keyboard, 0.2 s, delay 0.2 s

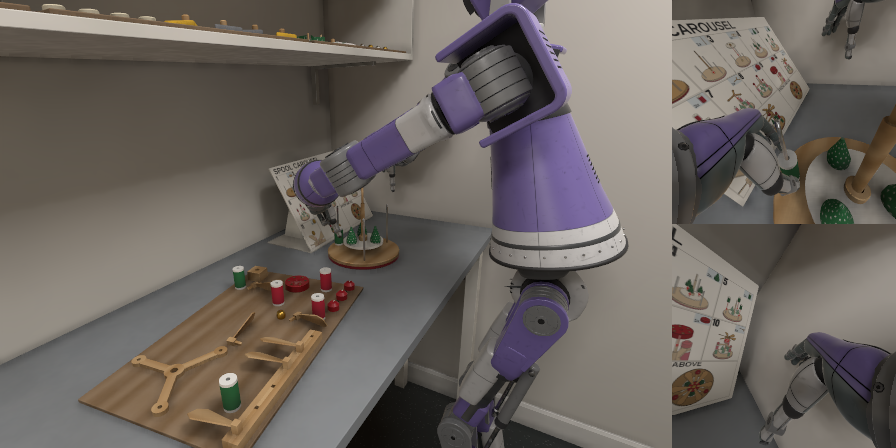R 184 329 1429, -5 91 42, -12 -42 90, 96, tips 15 -12 123, 21 106 124, 4 106 125, -13 107 122. L -14 433 1182, 39 92 7, 14 1 -99, 28, tips 15 -16 125, 15 -76 126, 7 -42 68, -10 -40 62. Base. Camera 501, -1 33 94, 100 4 0

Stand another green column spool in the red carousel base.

L> a4 r3 x2
